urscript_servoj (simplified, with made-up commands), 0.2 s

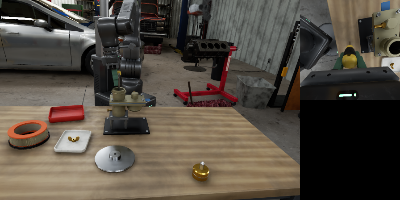R joints 52 7 107 10 68 -99, 221 -258 156, 11 11 -99, 69 -73 -1, 32. Torso joints 385. Base. Camera 862 -846 439, -56 73 -39, 77 63 7
servoj([0.9143, 0.1230, 1.8662, 0.1669, 1.1799, -1.7344])
rq_move(181)
set_torso([0.385])
set_base([0.000, 0.000, 0.0000])

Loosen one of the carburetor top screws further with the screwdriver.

servoj([0.9132, 0.1221, 1.8686, 0.1647, 1.1758, -1.7324])
rq_move(188)
set_base([0.000, 0.000, -0.0001])
